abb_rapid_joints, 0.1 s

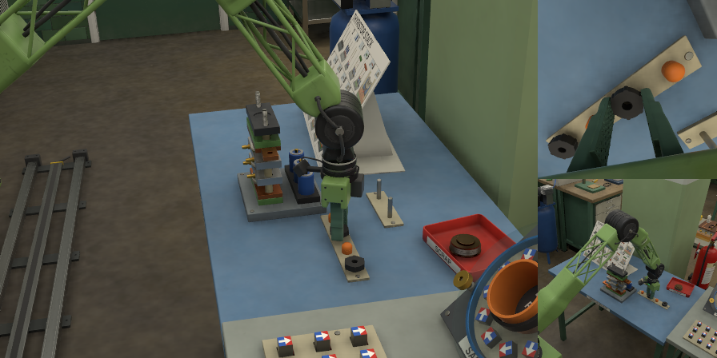R joints 12 49 97 0 34 -168, 884 -180 13, 0 0 -100, 41 91 0, 34. Torso joints 610. Base. Camera 592 -1401 793, 11 88 -46, 99 -16 -5
MoveAbsJ [12.3,48.7,97.5,0.1,33.9,-168.2], vmax, fine, tool0;
g_MoveTo 34.5;
Set_torso [610.4];
Set_base [0.0,0.0,0.0];

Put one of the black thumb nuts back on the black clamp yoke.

MoveAbsJ [12.3,47.2,97.2,0.0,35.7,-168.1], vmax, fine, tool0;
g_MoveTo 0.0;
Set_base [0.1,0.0,0.0];
